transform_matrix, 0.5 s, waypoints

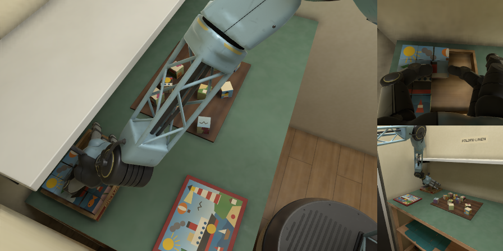R 895 369 56, 71 8 -70, 16 -99 5, 32, tips 0 -29 156, 30 111 168, 0 27 160, -30 111 168. Camera 482 459 738, 29 -45 -84, -83 -56 1
matrix: 0.691 0.156 0.706 0.895 0.144 -0.987 0.077 0.369 0.708 0.049 -0.704 0.056; gripper: 0.032; thumb: 0.000 -0.029 0.156; index: 0.030 0.111 0.168; middle: 0.000 0.027 0.160; ring: -0.030 0.111 0.168

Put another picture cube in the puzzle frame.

matrix: 0.690 0.155 0.707 0.896 0.147 -0.986 0.073 0.369 0.709 0.053 -0.704 0.055; gripper: 0.035; index: 0.030 0.111 0.167; middle: 0.000 0.028 0.160; ring: -0.030 0.110 0.168
